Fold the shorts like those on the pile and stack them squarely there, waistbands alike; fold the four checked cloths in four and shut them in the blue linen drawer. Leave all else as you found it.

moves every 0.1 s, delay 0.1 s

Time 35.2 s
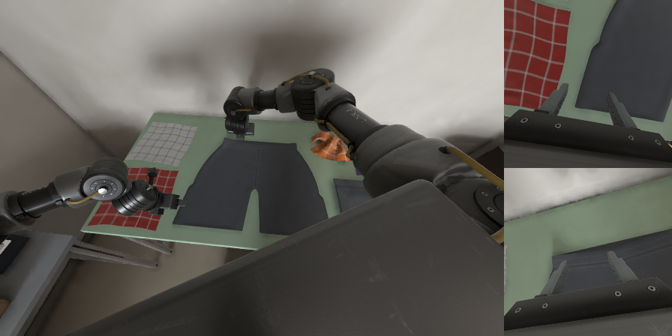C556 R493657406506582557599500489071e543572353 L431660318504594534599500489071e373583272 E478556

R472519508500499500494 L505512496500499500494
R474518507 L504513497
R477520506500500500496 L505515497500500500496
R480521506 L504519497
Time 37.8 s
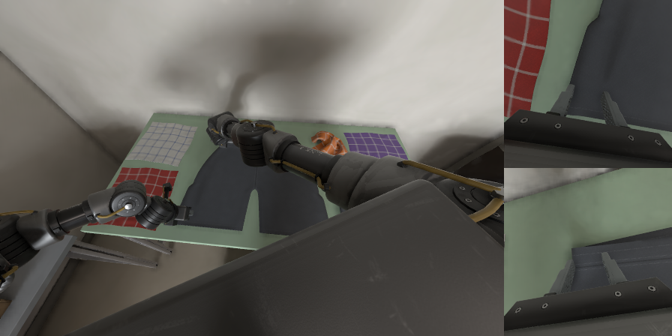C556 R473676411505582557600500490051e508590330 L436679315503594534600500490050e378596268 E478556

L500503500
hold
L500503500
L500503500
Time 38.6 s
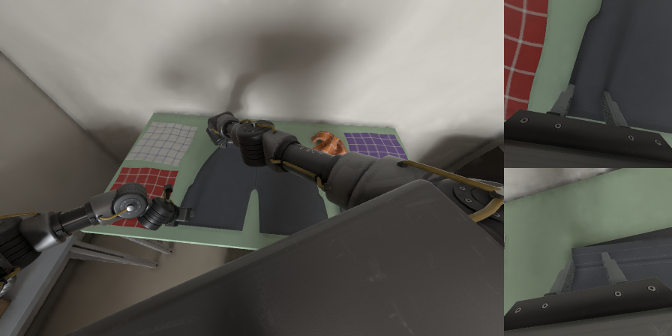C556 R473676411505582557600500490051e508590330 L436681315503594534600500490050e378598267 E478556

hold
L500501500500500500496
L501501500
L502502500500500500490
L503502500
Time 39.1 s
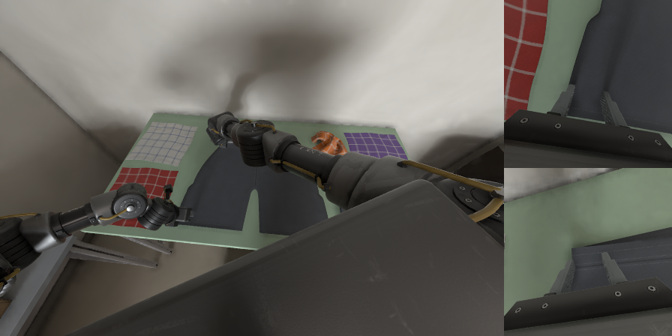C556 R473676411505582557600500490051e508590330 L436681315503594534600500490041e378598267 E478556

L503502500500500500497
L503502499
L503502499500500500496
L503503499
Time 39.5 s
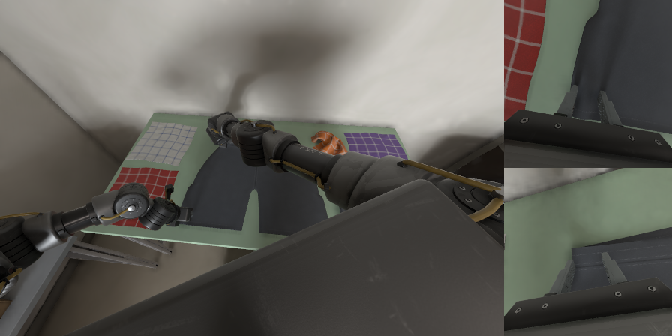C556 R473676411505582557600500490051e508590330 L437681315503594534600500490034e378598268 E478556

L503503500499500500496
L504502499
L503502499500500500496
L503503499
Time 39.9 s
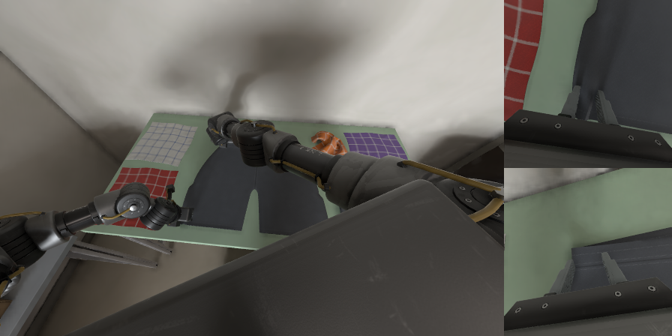C556 R473676411505582557600500490051e508590331 L438681315503594534600500490029e379599268 E478556

L503502499500500500496
L504502499
L503503500499500500496
L503503500
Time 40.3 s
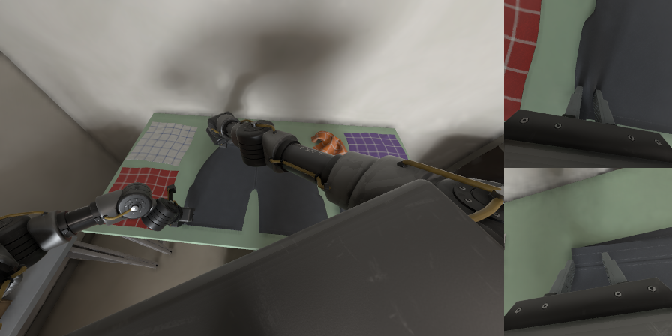C556 R473676411505582557600500490051e508590331 L439681315503594534600500491022e380599269 E478556

L503502499500500500496
L503502499
L503503499500501500493
L504503499
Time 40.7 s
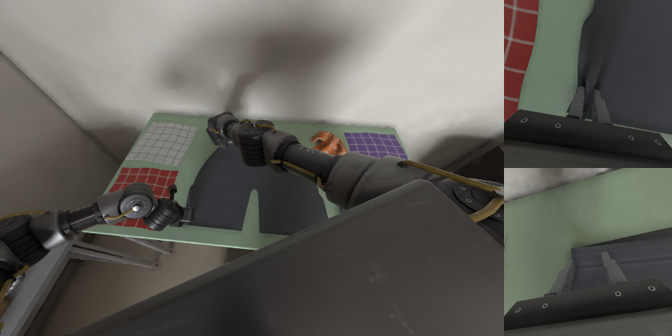C556 R473676411505582557600500490051e508590330 L440681315503594535600500491015e380599269 E478556

L505503499499500500494
L504502499499500499494
L503502499499500499495
L501503499500500500500
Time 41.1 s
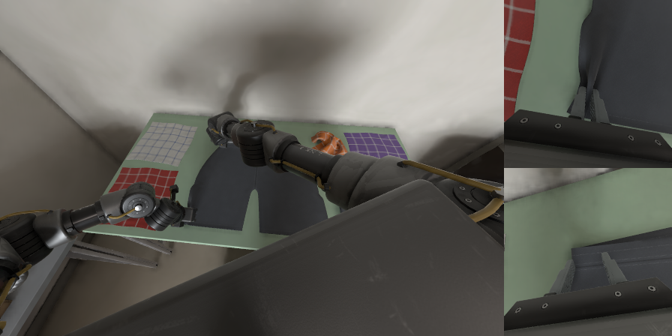C556 R473676411505582557600500490051e508590331 L441681315503594534600500490011e381599270 E478556

hold
L501502499
hold
L501503500
hold
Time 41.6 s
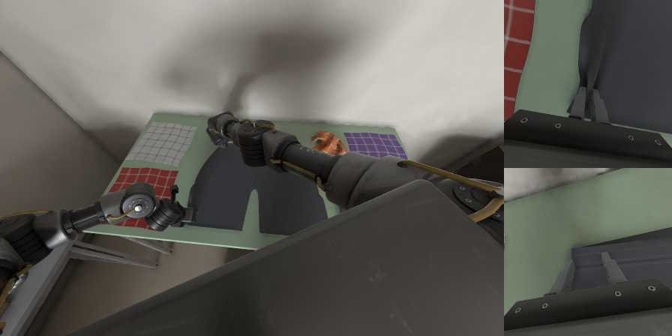C556 R473676411505582557600500490051e508590330 L441681315503594534600500490011e381600270 E478556

hold
hold
R500502500502500500500e504503502
R500504500503500500500e507505503
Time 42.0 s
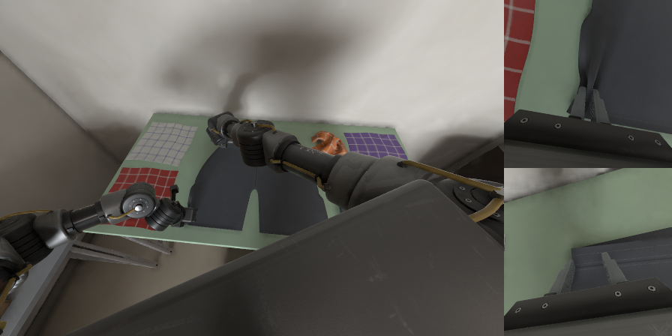C556 R473676411505582557600500490051e508590331 L441681315503594534600500490011e381600270 E478556

R501506499504500499500e510507504
R501506499504501499500e511507504
R500506498504500500500e509507503
R500506498503500500500e506506501
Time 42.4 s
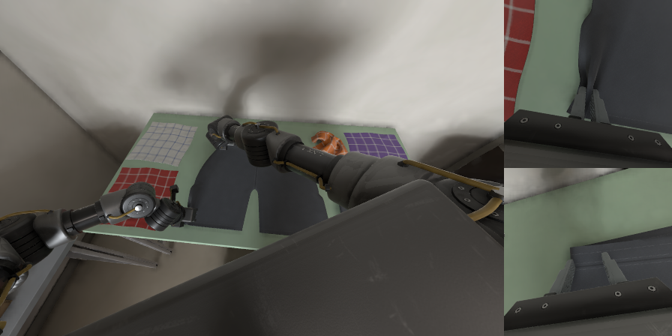C556 R473678411506578562599500490051e512593332 L441681315503594534600500490011e381599270 E478556

R500504499502500500500
hold
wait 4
R500500501
hold
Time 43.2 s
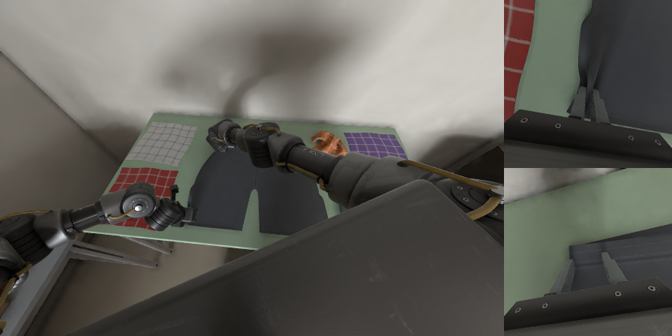C556 R473679410506577564599500490051e513594332 L441681315503594534600500490011e381599270 E478556

R500501501
hold
hold
hold
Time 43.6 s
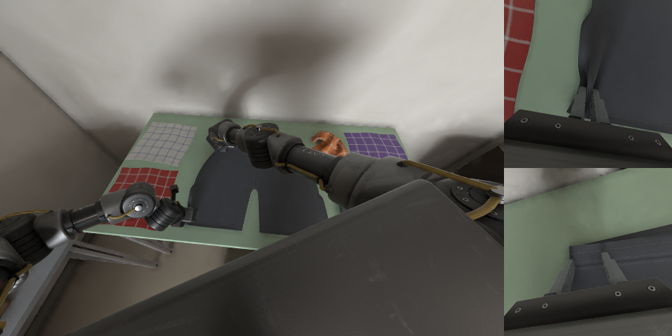C556 R473679411506577564599500490051e513594332 L441681315503594534600500490011e381599270 E478556

hold
R500502501
R500503501
R500504500
R499503500
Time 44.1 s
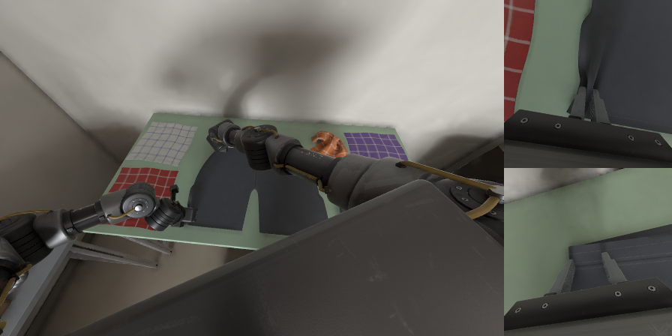C556 R473680411506577564599500490051e511595330 L441681315503594534600500490011e381600270 E478556

R500504499
hold
hold
hold
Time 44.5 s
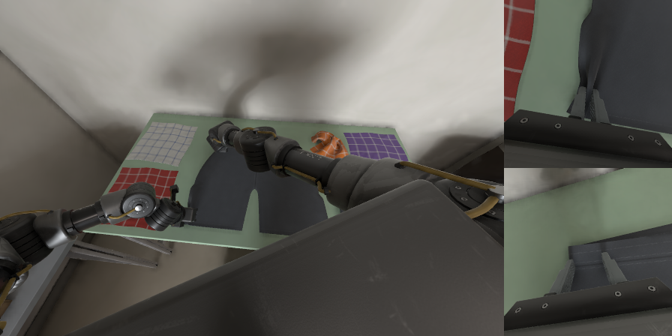C556 R473680411506577564599500490051e510595330 L441681315503594534600500490011e381600270 E478556

R500504500
hold
hold
hold
R500504499500500500495
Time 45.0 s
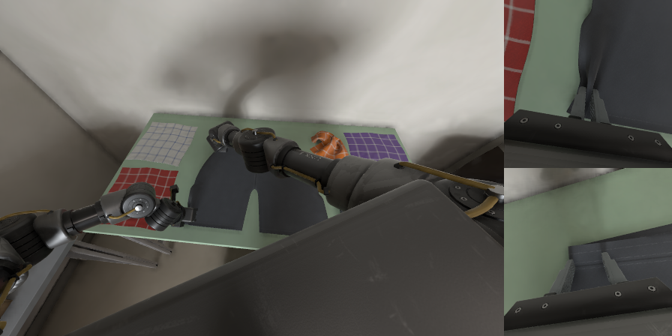C556 R473680411507577564599500490051e510595329 L441681315503594535600500490011e381600270 E478556

R501503499
R502503499499500500492
R503503500
R503503500499500500496
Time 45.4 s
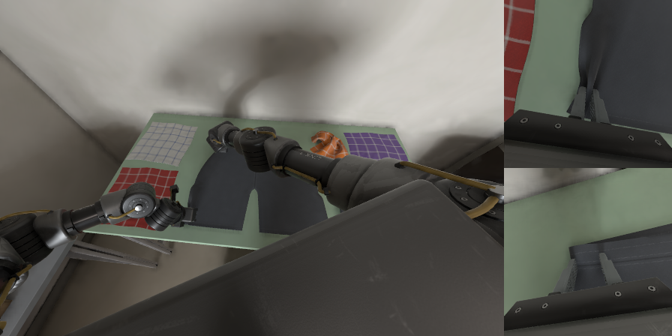C556 R473680411507576564599500490042e511595330 L441681315503594535600500490011e381600270 E478556

R504503500
R504504500500500500496
R504503500
R504503500499500500496
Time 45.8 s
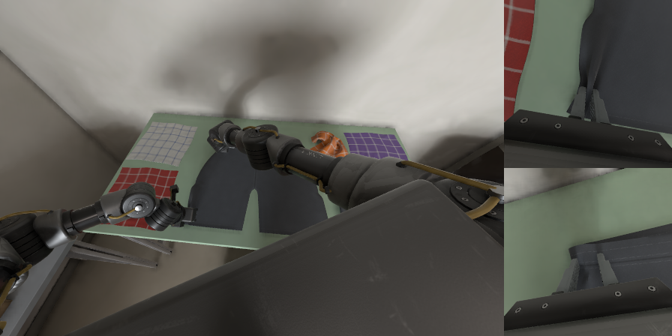C556 R474680411507576564599500490034e513595332 L441681315503594535600500490011e381600270 E478556

R504504500
R504504500499500500495
R504503500
R504503500500500500496
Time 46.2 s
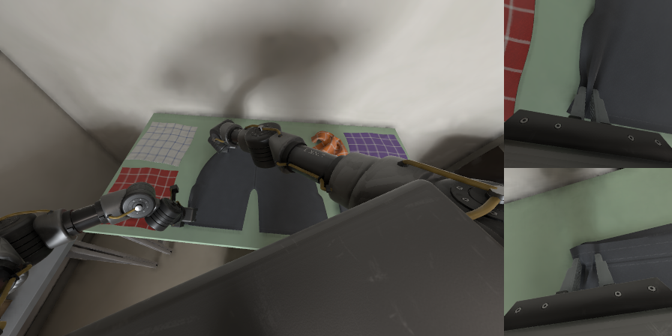C556 R475680411507576564599500490026e515595333 L441681315503594535600500490011e381600270 E478556

R505503500
R504503500499500500495
R504503500
R504504501499500500496
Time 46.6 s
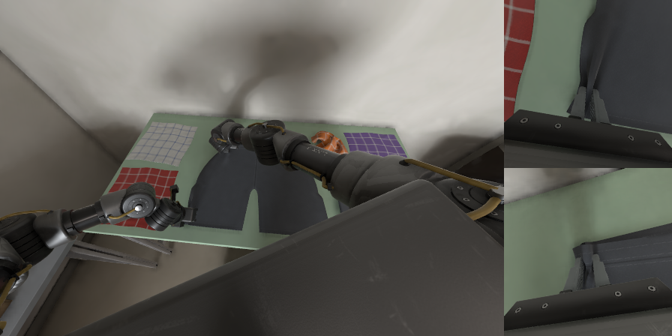C556 R476680411506576564599500490018e517594335 L441681315503594535600500490011e381600270 E478556

R504503501
R505503500500500500493
R506503500
R505503501500500499495
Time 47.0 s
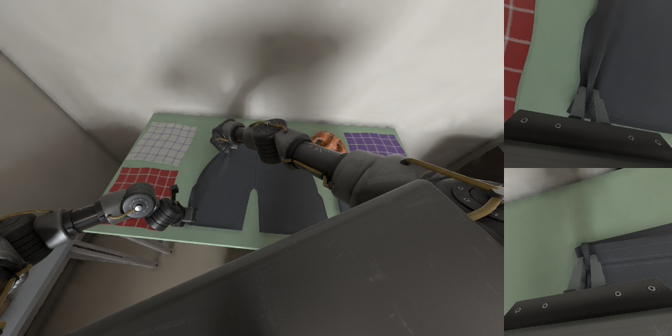C556 R477680410506576564600501490010e520594337 L441681315503594535600500490011e381600270 E478556

R504504501499500499495
hold
hold
R503503501
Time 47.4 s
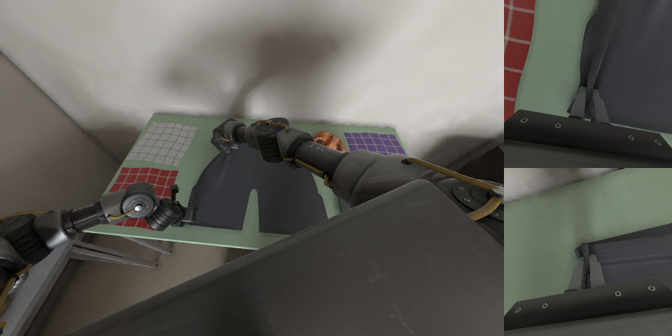C556 R478680411506576564600500490009e520594337 L441681315503594535600500490011e381600270 E478556

hold
R502504501
hold
hold
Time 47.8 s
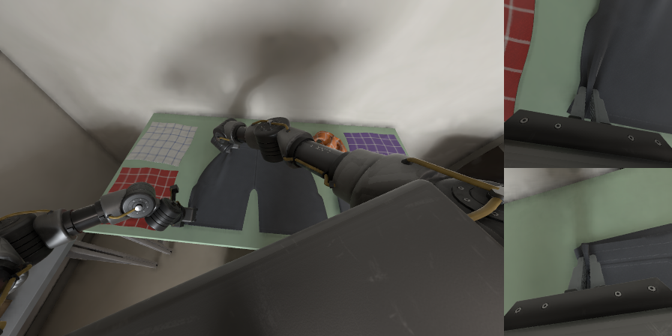C556 R478680410506577564600500490009e521594337 L441681315503594535600500490011e381600270 E478556

R502503501
hold
hold
R503499500 L502496499499500499500
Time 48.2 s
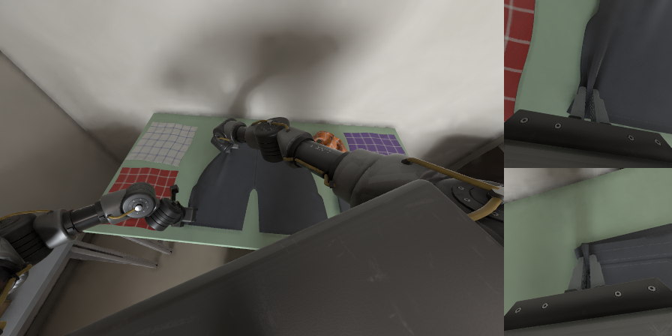C556 R478680410506577564600500490009e521594337 L441681315503594535600500490011e381600270 E478556

R505495500 L504489499
R506490501 L506482500499501498500
R507487501 L507479500
R507485500 L507478499500500498500
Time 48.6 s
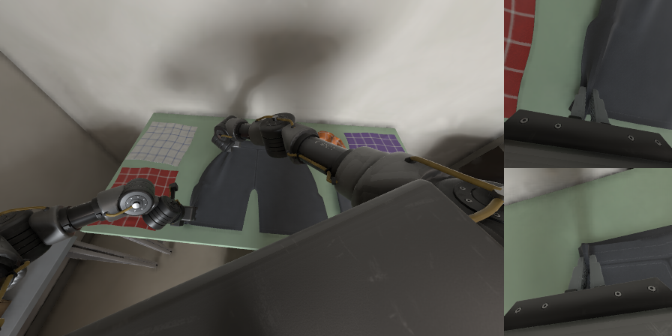C556 R479677410506577564600500490008e524592339 L443676314505594534599498490010e381598271 E478556

R508485499 L508477498500500498500
R508485499 L510475498499500498500
R509484500 L511474499499501498500e504477518
R511484500500500501500 L513473500499501497500e504469521
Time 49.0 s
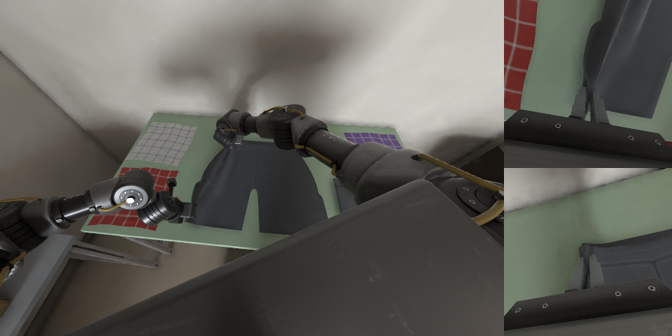C556 R482671410506577564600500490008e531589344 L446667314508594533599495490010e382593275 E478556

R513483499500500502500 L515473499499501497500e505466522
R514483499500499502500 L518472498499501496500e506466521
R515482499500499502500 L520471498499501496500e510464522
R517483499499499502500 L521471498499501496500e512464521
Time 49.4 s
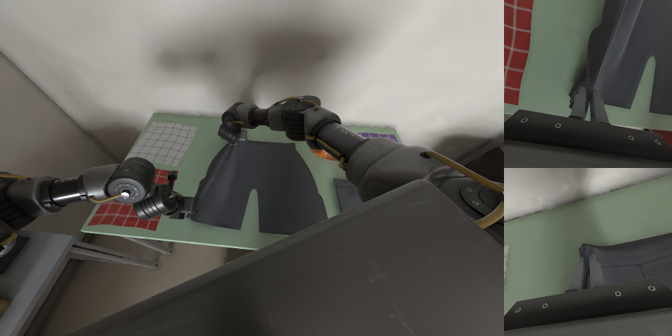C556 R488664409504577564600503491008e542584350 L453654314513594533599490488010e384577285 E478556

R518483499499500503500 L522472498499501496500e514470518
R519484499499500503500 L524473498500501496500e516472517
R520486498500499503500 L526474498500500496500e518467519
R521487498500499503500 L527474498499500497500e522466520
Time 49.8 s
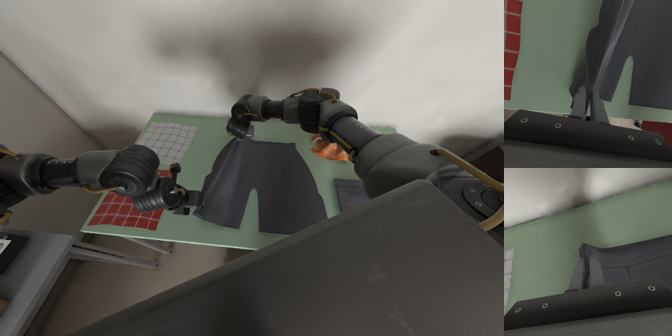C556 R494658408501578563599506492008e550581352 L461645313518593532598485487010e388568291 E478556

R522488498499499503500 L528475498499501498500
R523489498499499504500 L530476498499501498500
R523490498499498504500 L530477498500501498500
R523491498499498504500 L530479499500500498500e531471515
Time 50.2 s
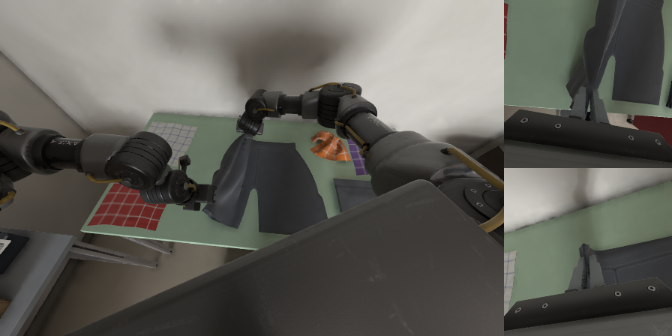C556 R503654407496578562599511493008e563579354 L472635312521593531598482487010e398557298 E478556

R524492498499498504500 L531483498500500498500e534469514
R524495498499499504500 L530489498
R524498498499499504500 L530493498500501498500
R524501498499498504500 L528497499
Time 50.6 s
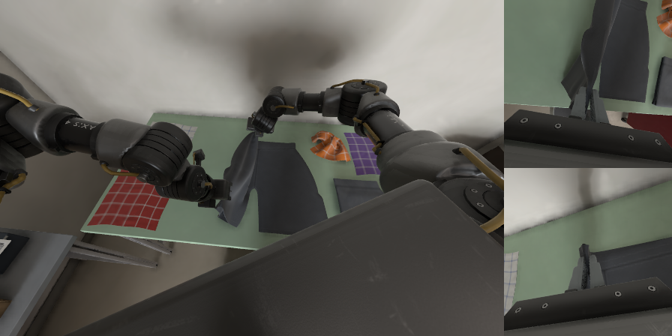C556 R512651407490578561599516495008e576576353 L484629312523592531597480487010e410546303 E478556

R523503498499498505500 L527499499
R523504498500498505500 L526500499
R523505497500498505500 L526499499
R522507497500498505500 L525499499
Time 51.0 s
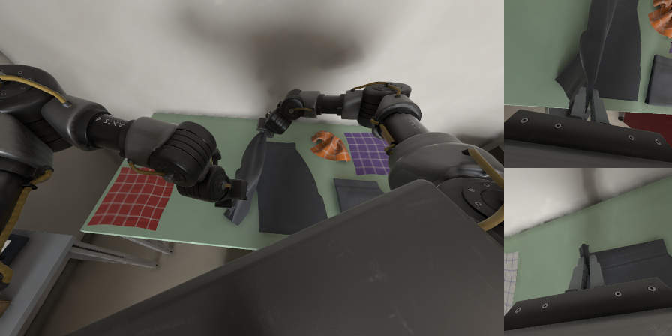C556 R521652406484578560598522497008e590576350 L495629311524592531597479486010e422546306 E478556

R520507498499499505500 L523499499
R518508498499499504500 L520500499
R516507498500499503500 L518500499500500500500
R510504499500499502500 L511500499
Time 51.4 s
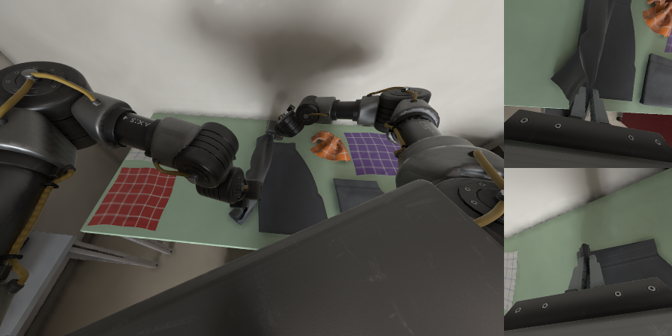C556 R529655405478578559596528499008e600577346 L503629311524592531597479486010e431546308 E478556

R505502499 L505499499
hold
R499500500 L499500500
L499500500
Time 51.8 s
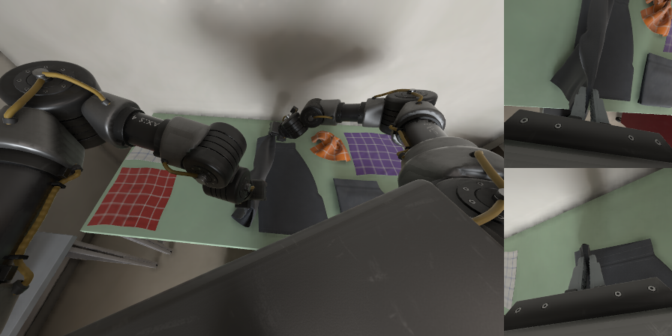C556 R531656405477577559596529499008e604577345 L506629311524592531597479486010e435546308 E478556

hold
hold
hold
hold
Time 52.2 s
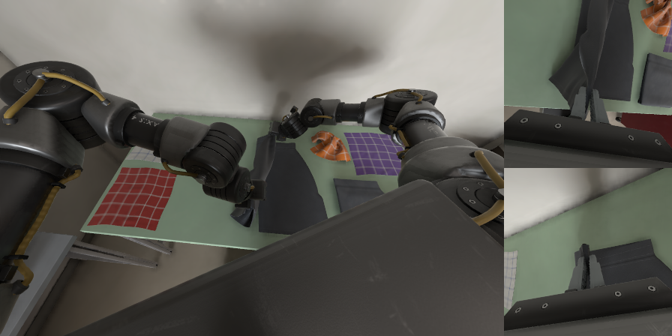C556 R531656405477577559596529499008e603577345 L506629311524592531597479486010e434546308 E478556

hold
hold
hold
hold
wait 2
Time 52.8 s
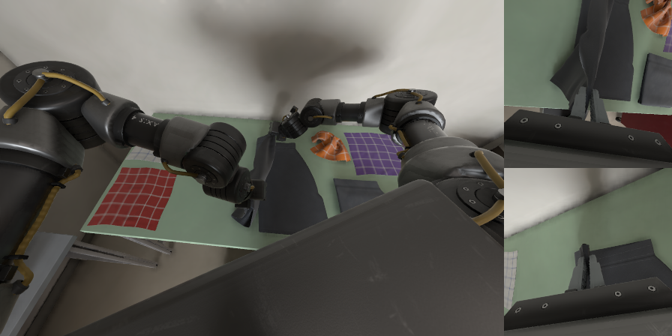C556 R531656405477577559596529499008e603577345 L506629311524592531597479486010e435546308 E478556

hold
hold
hold
hold
